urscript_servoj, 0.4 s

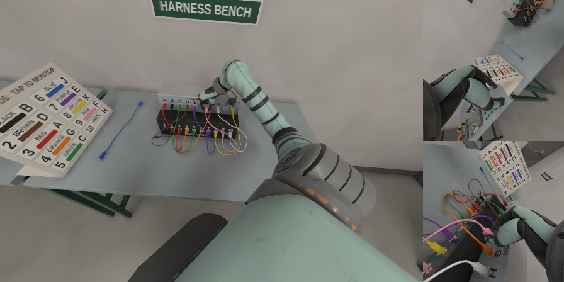R joints 20 52 11 109 100 -106 6, 466 -380 175, 12 -14 -98, 74 67 -1, 1, tips 12 30 104, 13 49 105, 5 38 53. L joints 68 89 -38 104 121 -82 10, 497 331 351, 18 18 -97, -72 70 -1, 15, tips 13 -20 104, 13 -59 105, 5 -36 62. Torso joints 296. Base. Head -41 48. Camera 90 -52 569, 45 -44 -78, -66 -75 5
servoj([0.3573, 0.9088, 0.1957, 1.8998, 1.7400, -1.8517, 0.1094]) # right
rq_move(251) # right
set_thumb([0.012, 0.030, 0.104]) # right
set_index([0.013, 0.049, 0.105]) # right
set_middle([0.005, 0.038, 0.053]) # right
servoj([1.1851, 1.5540, -0.6688, 1.8186, 2.1067, -1.4295, 0.1812]) # left
rq_move(208) # left
set_thumb([0.013, -0.020, 0.104]) # left
set_index([0.013, -0.059, 0.105]) # left
set_middle([0.005, -0.036, 0.062]) # left
set_torso([0.296])
set_base([0.000, 0.000, 0.0000])
set_head([-0.7217, 0.8357])

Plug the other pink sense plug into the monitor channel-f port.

servoj([0.4157, 0.8410, 0.1520, 1.7849, 1.6743, -1.8106, -0.0231]) # right
rq_move(254) # right
set_thumb([0.014, 0.042, 0.100]) # right
set_index([0.015, 0.037, 0.101]) # right
set_middle([0.005, 0.038, 0.052]) # right
servoj([1.1823, 1.5553, -0.6681, 1.8199, 2.1068, -1.4265, 0.1795]) # left
rq_move(207) # left
set_thumb([0.013, -0.019, 0.105]) # left
set_index([0.013, -0.058, 0.105]) # left
set_middle([0.005, -0.037, 0.062]) # left
set_base([0.000, 0.000, 0.0002])
